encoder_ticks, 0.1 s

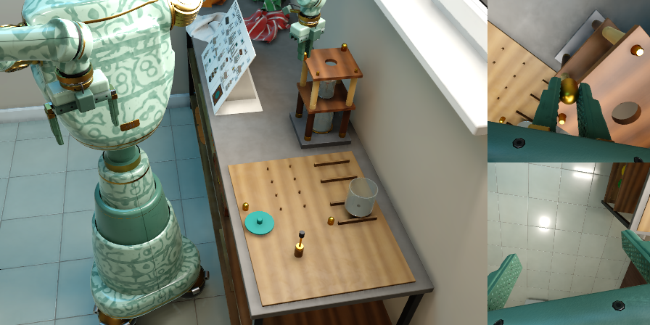R joints 132 35 -106 93 -99 119 -165, 429 -180 577, 1 0 -100, 0 100 0, 110. L joints 57 125 -78 109 127 -79 12, 159 616 352, 1 -1 -100, -11 99 -1, 19. Torso joints 488. Base. Camera 1304 -361 1314, -59 39 -70, 53 85 3
3548,2450,841,3110,927,3400,169,110,2693,3472,1161,3291,3489,1148,2185,19,488,0,0,2048

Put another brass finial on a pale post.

3549,2450,841,3110,927,3401,169,110,2689,3490,1131,3207,3532,1151,2176,9,488,0,0,2048
